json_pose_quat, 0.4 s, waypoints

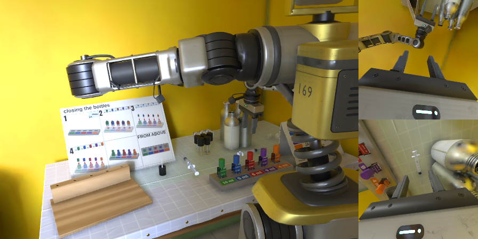R 529 -32 877, 11 1 -99, 96 25 11, 51. L 434 202 1112, 25 -93 -26, 97 26 0, 50. Base. Camera -532 367 1293, 94 -9 -31, -11 -99 -4
{"right": {"position": [0.529, -0.032, 0.877], "rotation": [0.038, 0.612, 0.789, 0.037], "gripper": 0.051}, "left": {"position": [0.434, 0.202, 1.112], "rotation": [0.482, 0.484, 0.630, -0.369], "gripper": 0.050}, "base": [0.000, 0.000, 0.000]}

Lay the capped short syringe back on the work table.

{"right": {"position": [0.528, -0.033, 0.884], "rotation": [0.037, 0.612, 0.789, 0.036]}}
